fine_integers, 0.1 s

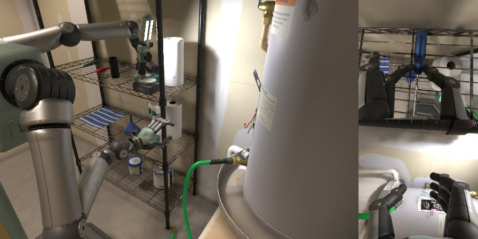R 491 -301 831, 96 -27 -5, 8 12 99, 50, tips 0 -35 145, 23 33 146, 0 33 146, -23 33 146. L 835 80 955, 50 10 -86, 0 -99 -11, 15, tips 0 18 143, 23 -85 142, 0 -15 145, -23 -85 142. Camera -194 -815 1355, 73 49 -48, 55 -83 0
49067,-30131,83077,12747,11108,8834,5002,0,-3475,14466,2303,3313,14640,0,3297,14639,-2303,3301,14644,83532,8029,95467,-29310,407,-7874,1477,0,1771,14347,2303,-8500,14230,0,-1477,14541,-2303,-8500,14230

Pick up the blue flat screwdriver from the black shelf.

49074,-30134,83077,12745,11102,8839,4990,0,-3468,14474,2303,3323,14633,0,3307,14632,-2303,3311,14637,83437,8099,95776,-29302,399,-7855,8,0,-974,12919,2303,-8486,14203,0,2479,11994,-2303,-8486,14203
